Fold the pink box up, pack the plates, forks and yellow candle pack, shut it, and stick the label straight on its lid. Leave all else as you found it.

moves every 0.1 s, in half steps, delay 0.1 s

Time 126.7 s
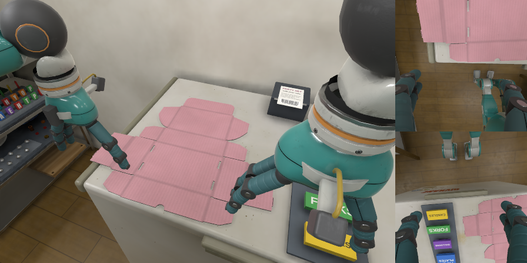C542 R527565285500600500408500540126t500425646i512574647m488574647e593521255 L446580330501600500592499460126t500575645i512426647m488426647e381541295

hold
R500494500e500512512 L500494500
R500478498e499528530 L500478500e500486500
R500462498e495528538 L500460500502500500500e502476502
R500452500502500500500e489516534 L500452500e502476506
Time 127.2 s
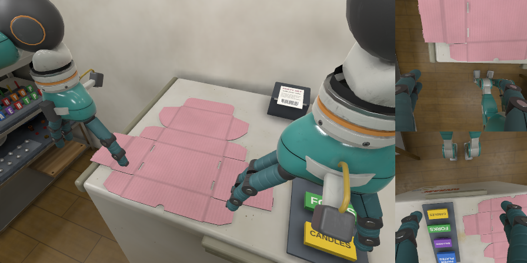C542 R527561285499600500408500540126t500425646i512574647m488574647e593523258 L446577330501600501592499460126t500575645i512426647m488426647e381540296

R500452500e485504525 L500452500e504478510
R500462502e487502522 L500460500e504482512
R502476502498500500500e489504518 L500474500e502482508
R502492502e493512514 Le502498508
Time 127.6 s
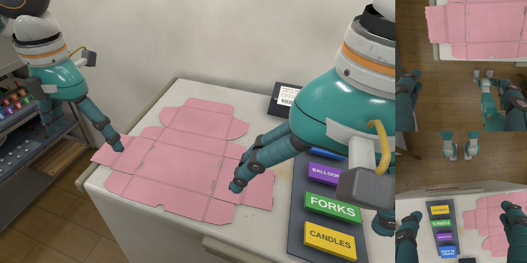C542 R527551285499600500408499540126t500425646i512574647m488574647e590525264 L446567330501600501592499460126t500575645i512426647m488426647e382534298

Re496512508
hold
L500496500500500500500
hold
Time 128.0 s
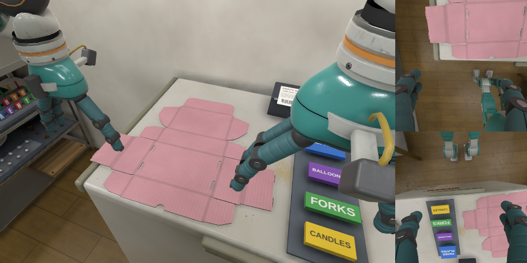C542 R527551285499600500408500540126t500425646i512574647m488574647e590527265 L446567330501600501592499460126t500575645i512426647m488426647e382535298

R500500500
B500504501
B500510502
B501516504
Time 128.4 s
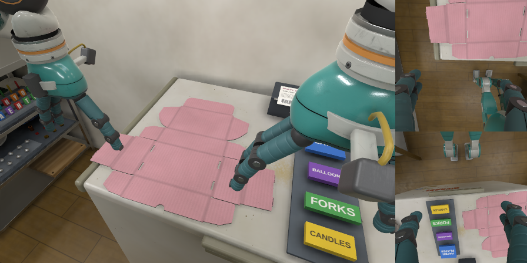C542 R525551286499600500408499540126t500425646i512574647m488574647e588527266 L444567330501600501592500461126t500575645i512426647m488426647e380536299

B501521505
B501526506
B501530507
B501532508
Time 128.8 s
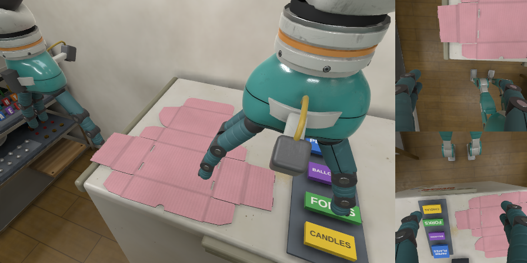C542 R516551290499600500408499538126t500425646i512574647m488574647e581527271 L434567333501600501592499462126t500575645i512426647m488426647e373536301

B501535508
B501536508
B501536508
B501535508
